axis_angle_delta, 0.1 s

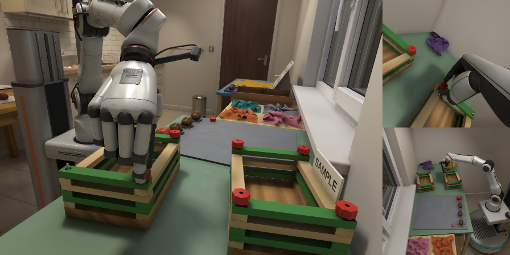R 531 -540 131, 0 0 -100, 19 -98 0, 17, tips 22 40 177, 22 93 178, 9 63 101, -14 58 92, -31 57 81. Base. Camera 689 -908 347, -18 93 -32, 98 20 4

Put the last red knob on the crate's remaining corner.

position: 0.0 0.0 1.3; gripper: 2.3; thumb: -0.1 -0.4 0.0; index: 0.0 0.4 0.0; middle: -0.1 0.0 0.2; ring: 0.0 -0.1 0.1; little: 0.1 0.0 0.1
base: 0.0 0.0 0.0
